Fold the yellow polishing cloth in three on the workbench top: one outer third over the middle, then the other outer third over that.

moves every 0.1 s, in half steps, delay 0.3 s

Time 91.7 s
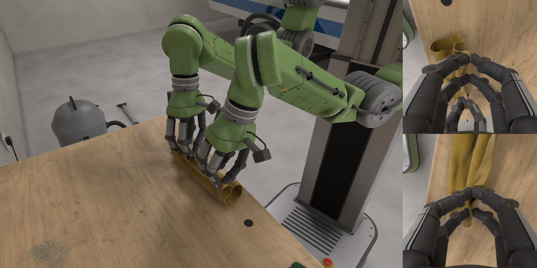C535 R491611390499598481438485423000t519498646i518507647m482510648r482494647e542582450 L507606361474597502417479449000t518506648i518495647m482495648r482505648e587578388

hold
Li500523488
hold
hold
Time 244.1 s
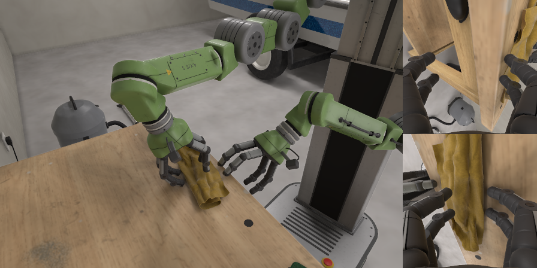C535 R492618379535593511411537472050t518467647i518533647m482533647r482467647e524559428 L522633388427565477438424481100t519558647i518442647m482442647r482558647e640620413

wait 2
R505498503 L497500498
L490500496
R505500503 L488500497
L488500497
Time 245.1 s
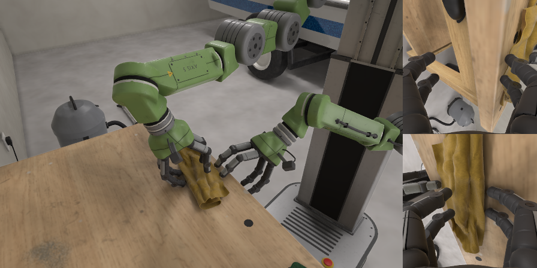C535 R493619379535593512411537472049t518467647i518533647m482533647r482467647e524559428 L520633387427564477439424481100t519558647i518442647m482442647r482558647e638619412

Ri500501500 L488500497r500499500
L489500495
L490500496
L492498497
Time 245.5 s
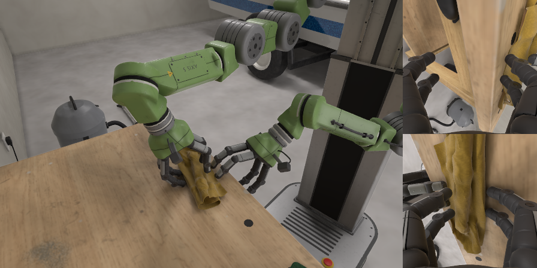C535 R493619379535593511411537472049t518467647i518533647m482533647r482467647e524559428 L517634387427564477439423481100t519558646i518442647m482442647r482558647e635619412

L494498498t499500501
hold
Lr500498500
hold
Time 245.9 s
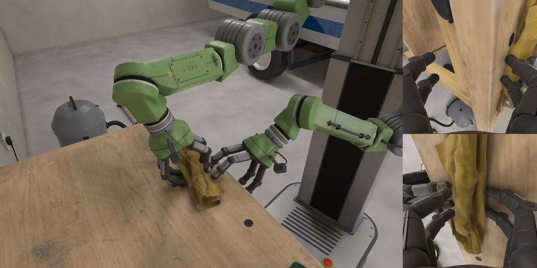C535 R493619379535593511411537472049t518467647i518533647m482533647r482467647e524559428 L515634386427564477439424481100t519558646i518442647m482442647r482559646e633619411

Rt500503500i500498500m500497500r500503500 Lt501499500
R502498501501500498500t500509500i500492500m500492500r500508500
R499498502500500496500t500512500i500488500m500488500r500512500
R497500501501500498500t500511500i500488500m500488500r500512500 L502500501
R497502501500500504500t500507498i500490498m500490498r500510498
R500502500497500508500t500519492i500474489m500474489r500526489
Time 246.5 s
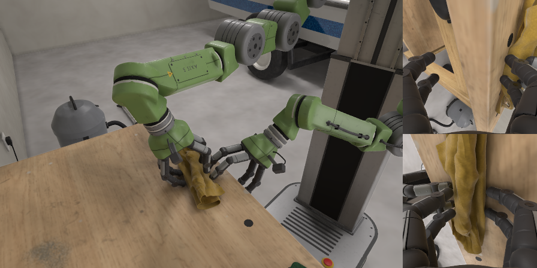C535 R493619379536593512412538473043t518471647i518530647m482530647r482470647e524559428 L514633385427564477438424481100t518558647i518442647m482442647r482558646e632619411

R499502502495500511500t500527487i500463480m500463480r500537480
R499502502494500513500t500518492i500475487m500475487r500525487 Lr500499501
R500502500495500516500t500509497i500487495m500486494r500513495 Lt500499501
R502502501495500518500t500505499i500493498m500492498r500507498
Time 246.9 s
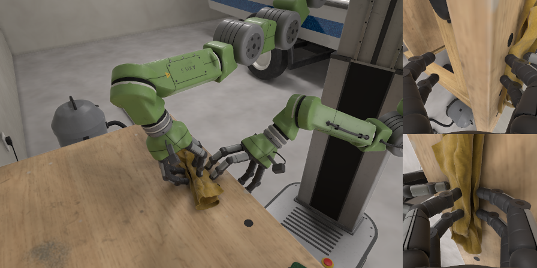C535 R492619379535593511411536472011t518486644i518513644m482513644r482487644e524559428 L514633386427564477439424481100t519558646i518442647m482442647r482558646e632619411

R502502501494500520500t500502500i500497500m500496500r500503500
R502504501493500519500t500501501i500499501m500498501r500501501
R502502501494500517500t500500501i500501501m500500501r500499502
R502502501497500512500t500499501i500502501m500501501r500498502
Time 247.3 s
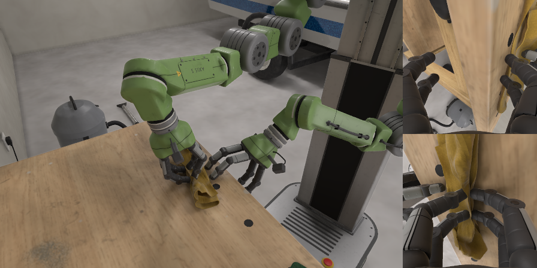C535 R491620378524597508408525471001t518491643i518508642m482508643r482492642e528566430 L514633386427564477439424481100t519558647i518442647m482442647r482558647e632619411

R502500501497500508500i500502501m500501501 Lt500498500
Rt500499501m500502501r500498501 Lr500498500
Ri500502501m500502501r500498501 Lt500499499
Rt500499501i500502501m500502501
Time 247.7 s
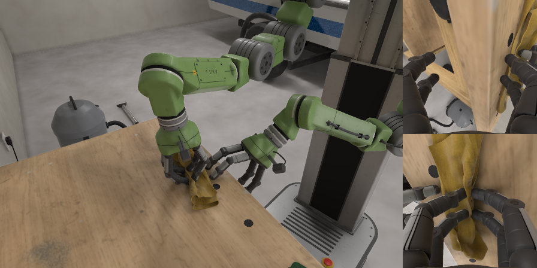C535 R491621378513599504405513471003t518490645i518509644m482509644r482491644e533573433 L514633386427564477439423481100t519558647i518442647m482442647r482558647e632619411

hold
hold
R502498501500500504500m500501500r500499500
R497498501498500506500t500495501i500505501m500505501r500494501
R496498500498500506500t500487501i500513501m500513501r500487501
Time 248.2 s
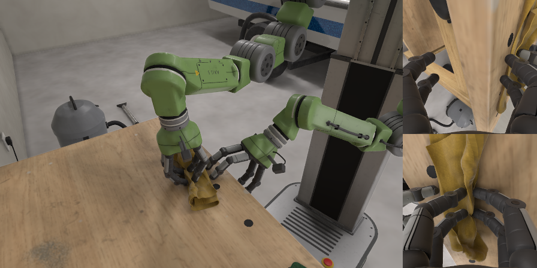C535 R490621378511599503405512470007t518489646i518512646m482512646r482489645e533574434 L514633386427564477439424481100t519558646i518442647m482442647r482558647e632619411

R496498500498500506500t500483500i500517501m500517500r500483501 Lt499499501
R497498501t500486500m500514500r500486500
R497498501500500504500i500508500 Lr500498500
R496498500498500506500
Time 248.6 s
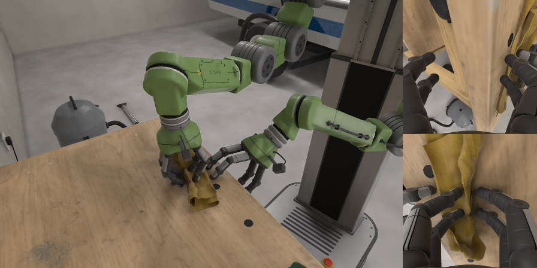C535 R489621378508600502405508470024t518480647i518520647m482519647r482481646e534574434 L514633386427564477439424481100t519558646i518442647m482442647r482558647e632619411

R497498498
R497498498498500503500
R496496500497500505500 Lt501498500
R496498500498500506500
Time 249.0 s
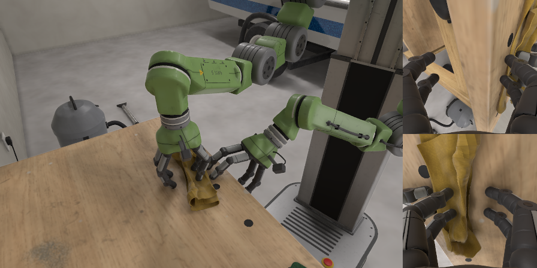C535 R488621378504600501405504470045t518469647i518530647m482530647r482470646e535576434 L514633386427564477439423481100t518558647i518442647m482442647r482558646e632619411

R497498501500500504500
R498498499 Lt500499500
R497498501499500502500
hold
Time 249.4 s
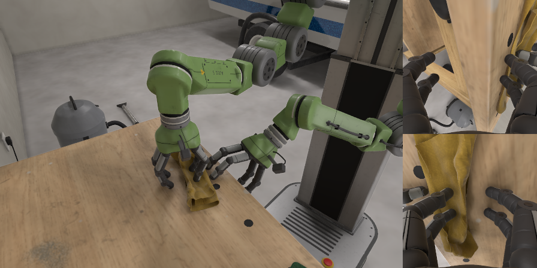C535 R487621377501600500405501470045t518469647i518531647m482530647r482470646e535577434 L514633386427564477439423481100t518558647i518442647m482442647r482558646e632619411

hold
hold
R503492499
R503486499501500498500
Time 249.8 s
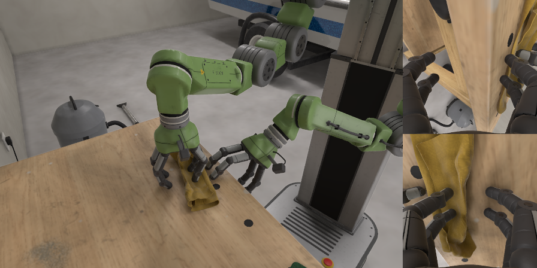C535 R486621377500600500405500470045t518469647i518531647m482530647r482470646e535577434 L514633386427564477439423481100t518558647i518442647m482442647r482558646e632619411

R503480499502500497500
R502476501502500497500
R502472504500500496500
R504470505499500494500
R501468510497500493500
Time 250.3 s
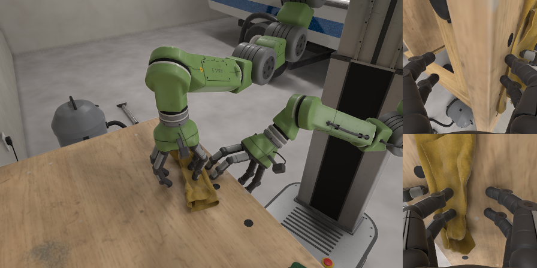C535 R486618377501600501405501470045t518469647i518531647m482530647r482470646e534575433 L514633386427564477439423481100t518558647i518442647m482442647r482558646e632619411

R498466515494500491500 Lr500499501
R498468522490500489500
R497468527490500486500
R496470533487498487500e487476532 Le498498499
